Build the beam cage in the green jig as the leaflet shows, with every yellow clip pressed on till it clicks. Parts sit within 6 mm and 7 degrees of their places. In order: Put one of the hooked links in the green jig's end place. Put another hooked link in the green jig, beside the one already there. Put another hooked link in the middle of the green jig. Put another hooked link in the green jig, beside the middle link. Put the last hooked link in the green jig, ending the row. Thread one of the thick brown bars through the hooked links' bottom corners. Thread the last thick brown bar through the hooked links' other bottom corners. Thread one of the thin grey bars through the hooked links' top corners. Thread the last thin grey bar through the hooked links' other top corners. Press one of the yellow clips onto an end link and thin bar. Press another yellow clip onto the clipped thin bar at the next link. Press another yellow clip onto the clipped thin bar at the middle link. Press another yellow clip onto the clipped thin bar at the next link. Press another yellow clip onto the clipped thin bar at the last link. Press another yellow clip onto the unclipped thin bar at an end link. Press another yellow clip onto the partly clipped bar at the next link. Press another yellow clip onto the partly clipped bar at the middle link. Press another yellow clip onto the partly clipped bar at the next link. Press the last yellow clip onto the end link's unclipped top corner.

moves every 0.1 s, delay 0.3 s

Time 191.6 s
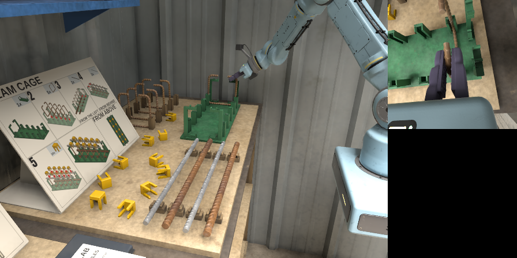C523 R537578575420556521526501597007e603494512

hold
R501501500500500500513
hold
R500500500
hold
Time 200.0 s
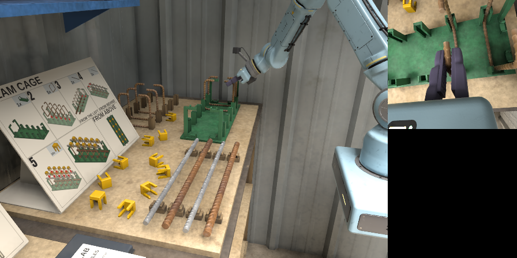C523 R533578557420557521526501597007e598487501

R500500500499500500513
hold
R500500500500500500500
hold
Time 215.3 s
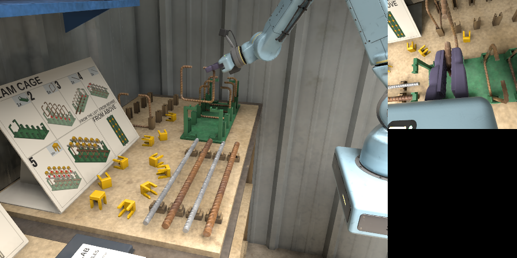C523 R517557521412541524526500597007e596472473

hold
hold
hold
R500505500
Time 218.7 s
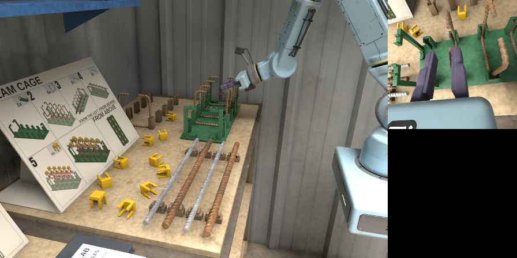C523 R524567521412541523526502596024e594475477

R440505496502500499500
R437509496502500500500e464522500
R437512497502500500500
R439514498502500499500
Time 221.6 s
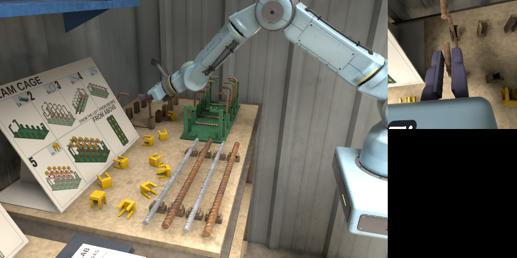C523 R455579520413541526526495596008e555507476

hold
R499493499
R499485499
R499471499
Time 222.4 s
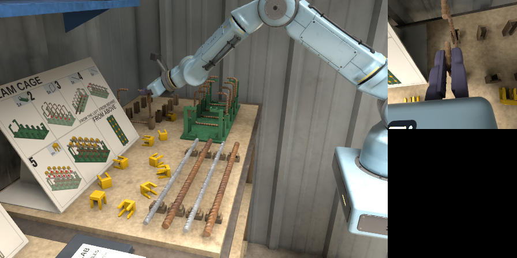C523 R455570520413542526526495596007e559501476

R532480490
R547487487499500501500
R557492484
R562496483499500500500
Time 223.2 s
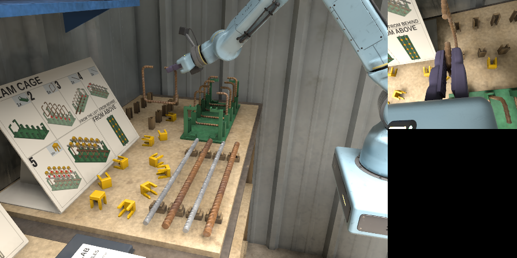C523 R486553510412541525526497597007e584476467

R545515488499500500500
R529515493
R516513496
R506508498
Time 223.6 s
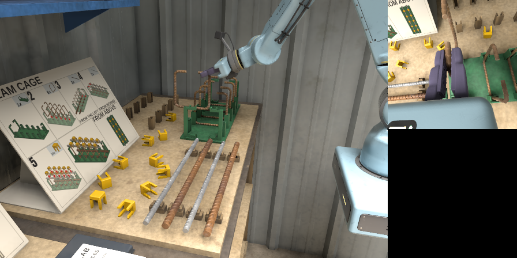C523 R512557504412541524526499597007e595470464

hold
hold
hold
R500505501
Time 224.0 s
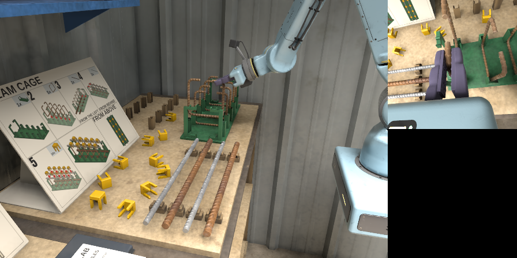C523 R518562502412541524526500597007e595471465

R500510501501501500500
R500515500
R501518500500500501500
R501523501499500501500
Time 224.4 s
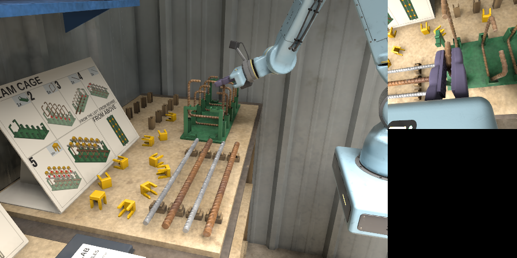C523 R518564502412542524526499596007e592472465

R500525502
R500520501499500500500
R501513501498500500500
R501506501
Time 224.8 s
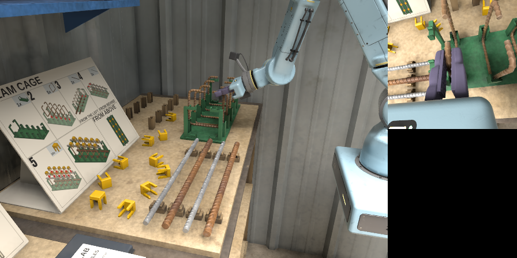C523 R518574503412541524527500596007e584478470

hold
hold
R500500500500500500513
hold
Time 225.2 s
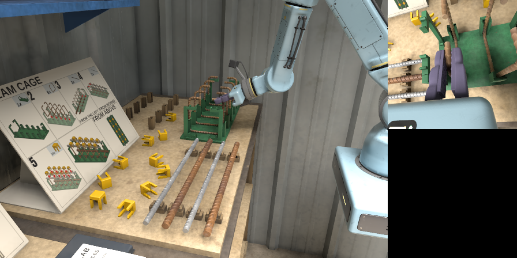C523 R518577503412541523526502596007e581480472

hold
hold
hold
R500500502
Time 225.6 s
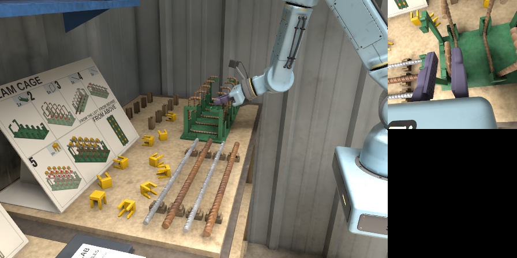C523 R518577503412541523526502596021e581480472

R501500504
hold
hold
R500500500
hold
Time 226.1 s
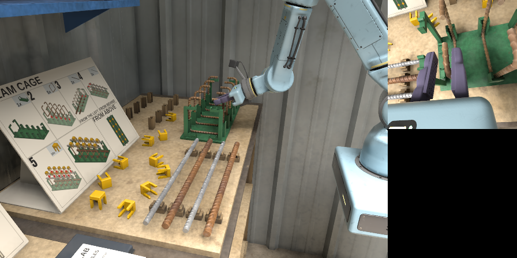C523 R518577504412541523527502596021e581480473

R500499500
R501494500
R503488499
R506480498500499499500
R506476495500497498500
R502481487500490494500
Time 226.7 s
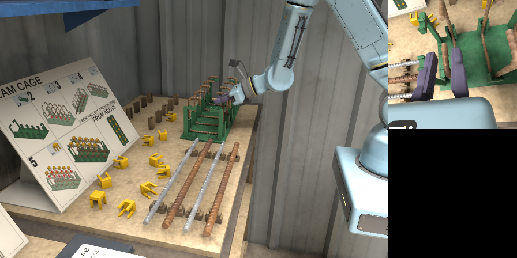C523 R519576504412541523526502596021e584478471

R497490478501483489505
R492499468503477486500
R487505458504472485500
R484510451507470486500
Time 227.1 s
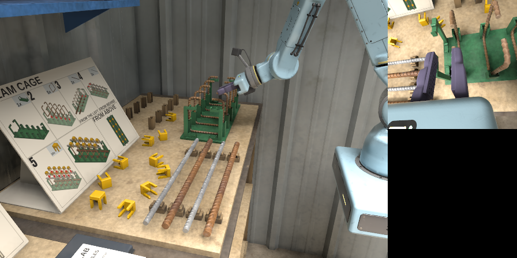C523 R520567499413547514516500599021e594471467

R482514445511470487500e489504497
R480517443514471488500
R480518446516474489500
R482517453517479490500
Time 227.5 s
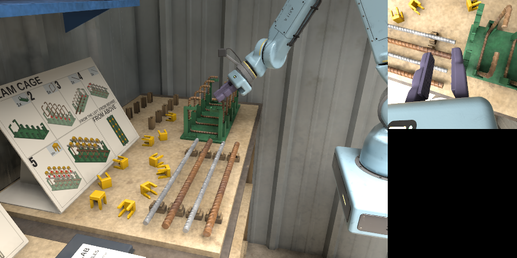C523 R515570480426565485473491596026e593471465

R485515461516484492500
R489512470514487493500
R491511475512490493500
R491510478512492493500
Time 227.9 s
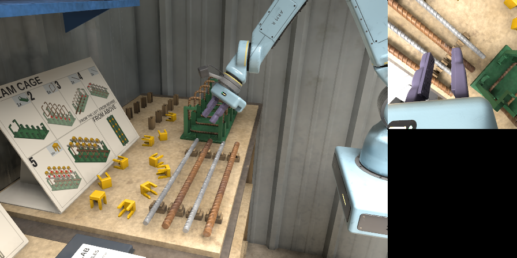C523 R506578458444581480439476576026e584474458

R492510480512493493500e486508460
R493509482512493493500
R494509484512493493500
R493510480514493491500e488516449
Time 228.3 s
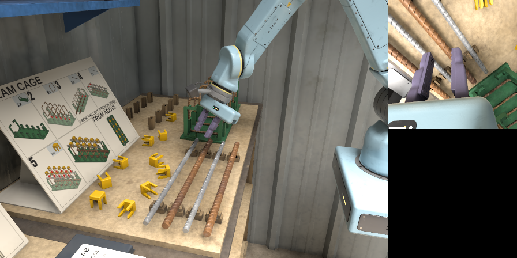C523 R502583447456589489426470560026e577477441

R492512479517493488500e487524442
R491513479520493484500e485533435
R492515478524493479500e483545432
R494515480525494477500
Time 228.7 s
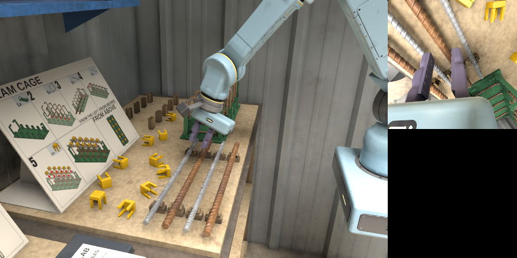C523 R499587439468595503416470545026e572485419

R496514486522497477500
R498512492517499480500
R499510495511500487500
R501507498505500492500
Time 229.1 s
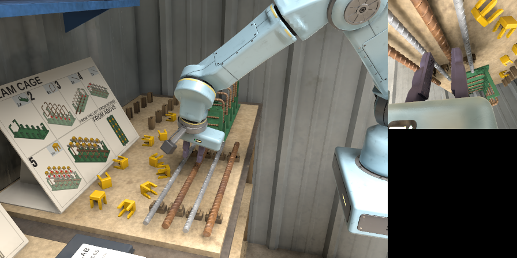C523 R496593430497594535405486528026e564505395

R501504500502500496500
hold
hold
hold
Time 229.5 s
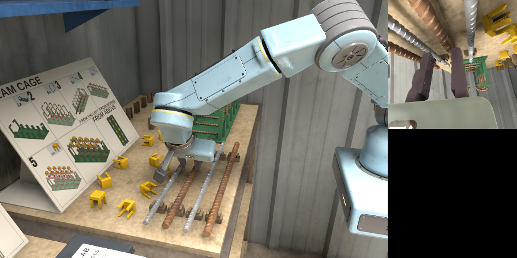C523 R496596428513587548404499527026e560514391

R500505500
R500510500499500500500
R501515499
R502518499
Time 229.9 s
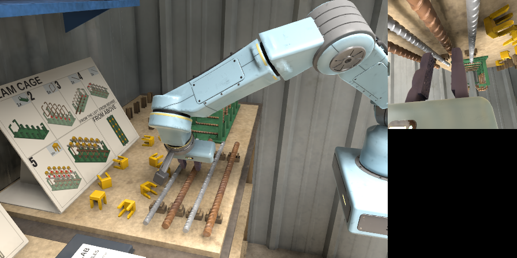C523 R496597428513587548404499527026e559515391

R502516499
R502511499
R501506499
hold
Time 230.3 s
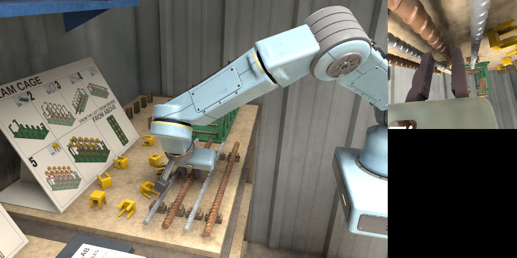C523 R496604427513587548404500527026e558518390

hold
R500500500500500500474
hold
hold
hold
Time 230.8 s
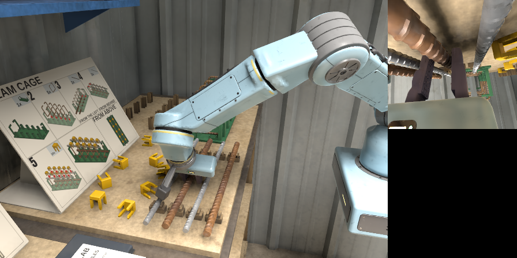C523 R497606427513587548404500527026e558519390

hold
hold
hold
hold
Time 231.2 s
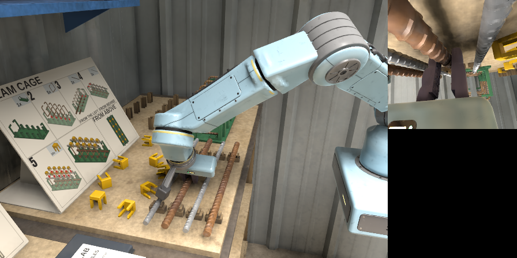C523 R497606427513587548404500527015e558519390

R500492500
R500485501
R501482505
R502484507
R501490505
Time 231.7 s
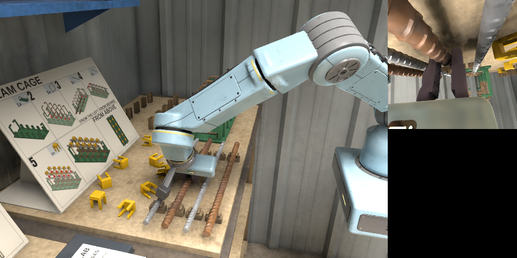C523 R497604427513587547404500527015e559517391

hold
R500498500
hold
hold
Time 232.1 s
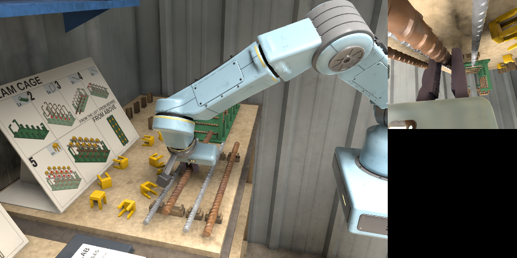C523 R497600429513587547404500527015e559515392

hold
hold
R501498499
hold
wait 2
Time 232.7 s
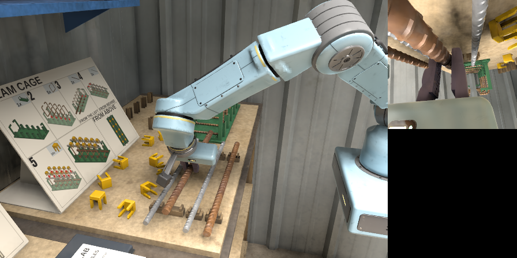C523 R497600429513587547404500527015e560514392

R501498506
R504498513
R507498523
R509498532502500499500
R511498539
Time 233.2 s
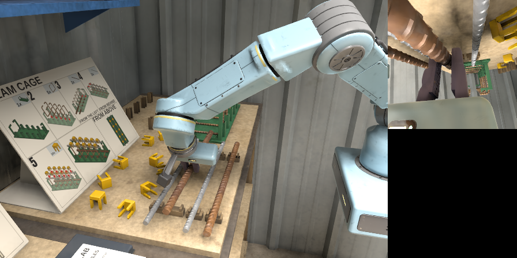C523 R498600431513587547404500527015e559513393

R512499543
R513498544
R513498544
R513498544
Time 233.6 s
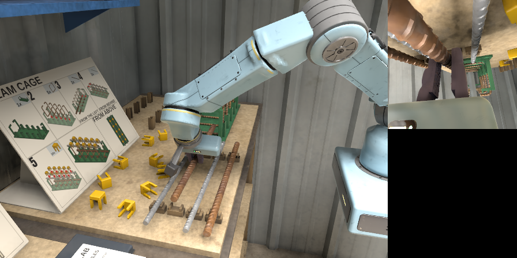C523 R502600446513587548403500526015e558510399

R513498544
R513498544
R512499542
R511501536
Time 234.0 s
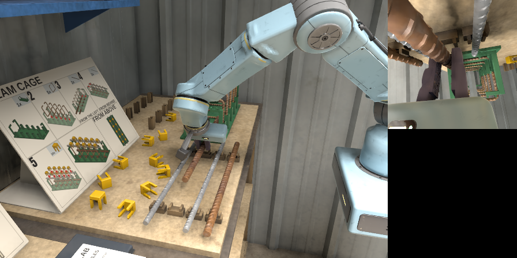C523 R507600466513587548403500526015e555507409

R509503529
R506505520
R504507513
R502507507
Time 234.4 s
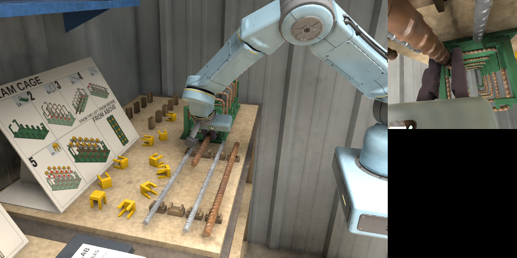C523 R512601484513587548404500526015e552506418

R501506503
R500503500
R500500499
hold
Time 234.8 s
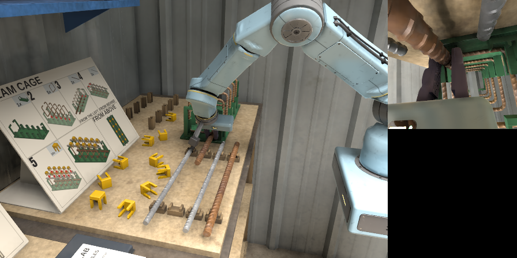C523 R513605489513587548404499526015e550508421

hold
R501500500500500500510
R501500500500500500508
hold
hold
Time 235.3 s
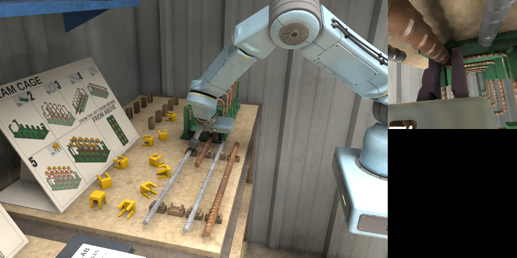C523 R513606489513587548404499527015e550508421

R500500500
R498500500
hold
R499500500
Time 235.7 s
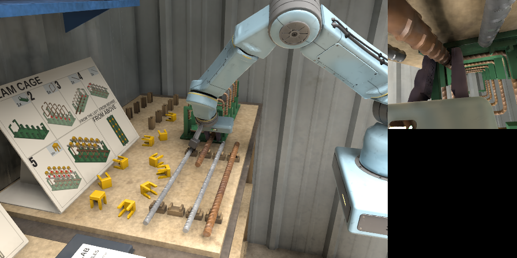C523 R513606489513587548404499526023e550508421

R499500500
hold
hold
R500494499
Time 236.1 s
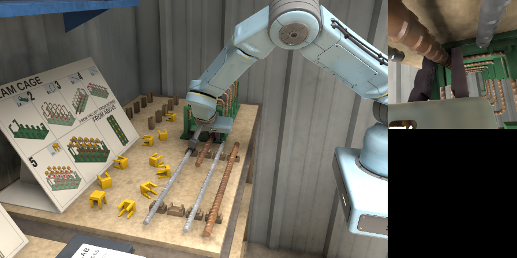C523 R513606489513587548404499527023e550509421

R500487498
R499478496
R498473492500500500497
R495475482
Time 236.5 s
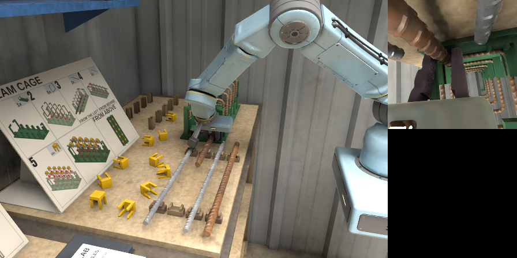C523 R513603488513587548404499527023e551507421

R492481471
R488488458500500500500
R485494448
R484501443
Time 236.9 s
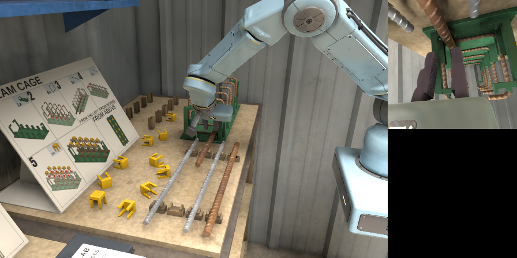C523 R511592481513587548404499526020e557501416

R485507444499500500500
R487512452
R489516461
R493516476
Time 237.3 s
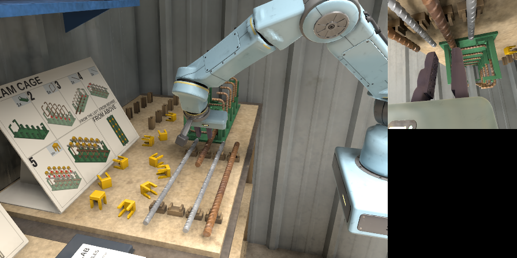C523 R504592457513587548404500526020e560504403

R497513489
R499507496
hold
hold
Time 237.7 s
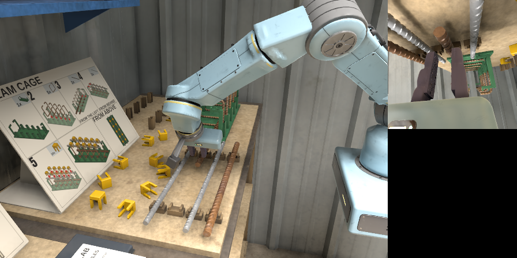C523 R501598445513587547404500527020e559510397

hold
hold
R501506501
R501511501
R501511500
